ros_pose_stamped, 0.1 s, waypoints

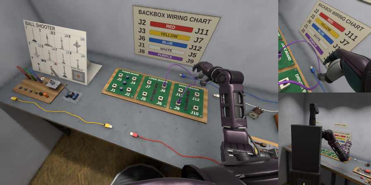R 522 -390 950, 38 3 -92, 92 -4 38, 17, tips 13 19 104, 13 60 105, 5 37 62, -9 34 56, -18 33 50. Base. Camera 122 -17 1421, 58 -11 -81, -19 -98 0
pose: {position: {x: 0.5222, y: -0.3896, z: 0.9497}, orientation: {x: 0.704, y: 0.683, z: 0.152, w: 0.123}}
gripper: {position: 0.0167}
thumb: {thumb_x: 0.0130, thumb_y: 0.0191, thumb_z: 0.1042}
index: {index_x: 0.0127, index_y: 0.0601, index_z: 0.1049}
middle: {middle_x: 0.0054, middle_y: 0.0367, middle_z: 0.0625}
ring: {ring_x: -0.0089, ring_y: 0.0341, ring_z: 0.0556}
little: {little_x: -0.0178, little_y: 0.0330, little_z: 0.0504}
base: {forward: 0.0000, left: 0.0000, turn_left: 0.000}

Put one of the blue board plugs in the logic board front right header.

pose: {position: {x: 0.5267, y: -0.4137, z: 0.9491}, orientation: {x: 0.748, y: 0.634, z: 0.183, w: 0.072}}
gripper: {position: 0.0170}
thumb: {thumb_x: 0.0129, thumb_y: 0.0192, thumb_z: 0.1042}
index: {index_x: 0.0126, index_y: 0.0599, index_z: 0.1049}
middle: {middle_x: 0.0054, middle_y: 0.0369, middle_z: 0.0629}
ring: {ring_x: -0.0090, ring_y: 0.0341, ring_z: 0.0555}
little: {little_x: -0.0174, little_y: 0.0331, little_z: 0.0508}
base: {forward: 0.0002, left: 0.0003, turn_left: 0.000}
